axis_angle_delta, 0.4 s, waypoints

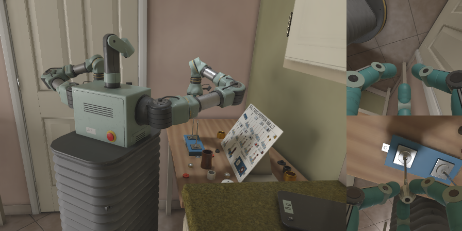R 470 -189 200, 0 0 -100, -93 -37 0, 18, tips 0 -15 144, 16 7 145, -17 8 145. L 300 327 186, 0 0 -100, 1 100 0, 23, tips 0 20 147, 17 -10 147, -17 -10 147. Base. Camera -746 -648 605, 85 41 -33, 44 -89 4

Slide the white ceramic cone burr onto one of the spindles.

right position: 0.6 -0.2 -0.7; rotation: -0.97 -0.01 -0.23 0.3; gripper: 0.3; thumb: 0.0 0.0 0.0; index: -0.5 -0.1 -0.2; middle: 0.6 -0.2 -0.2
left position: 0.0 0.0 0.0; gripper: 2.4; thumb: 0.0 0.1 0.0; index: 0.0 0.0 0.1; middle: 0.0 0.0 0.0
base: 0.0 0.0 0.0
